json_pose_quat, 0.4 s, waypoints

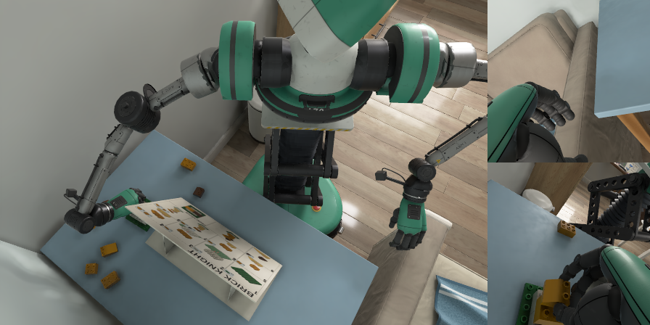R 295 -547 794, -15 4 -99, -74 66 14, 12, tips 17 33 123, 26 73 127, 5 47 118, -10 43 56, -22 42 51. L 352 269 814, 17 -3 -99, -98 9 -17, 46, tips 15 -17 124, 21 -77 125, 4 -78 125, -12 -78 122, -27 -80 109. Base. Camera 630 -124 1782, -46 -7 -89, -7 100 -4
{"right": {"position": [0.295, -0.547, 0.794], "rotation": [0.058, 0.408, -0.910, -0.050], "gripper": 0.012, "thumb": [0.017, 0.033, 0.123], "index": [0.026, 0.073, 0.127], "middle": [0.005, 0.047, 0.118], "ring": [-0.010, 0.043, 0.056], "little": [-0.022, 0.042, 0.051]}, "left": {"position": [0.352, 0.269, 0.814], "rotation": [0.051, -0.673, 0.735, -0.067], "gripper": 0.046, "thumb": [0.015, -0.017, 0.124], "index": [0.021, -0.077, 0.125], "middle": [0.004, -0.078, 0.125], "ring": [-0.012, -0.078, 0.122], "little": [-0.027, -0.080, 0.109]}, "base": [0.000, 0.000, 0.000]}

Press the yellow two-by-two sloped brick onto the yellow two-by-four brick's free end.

{"right": {"position": [0.301, -0.548, 0.792], "rotation": [0.068, 0.418, -0.905, -0.037], "gripper": 0.001, "thumb": [0.017, 0.050, 0.117], "index": [0.022, 0.053, 0.122], "little": [-0.021, 0.042, 0.051]}, "left": {"thumb": [0.015, -0.016, 0.124], "index": [0.021, -0.077, 0.126], "little": [-0.027, -0.081, 0.109]}}
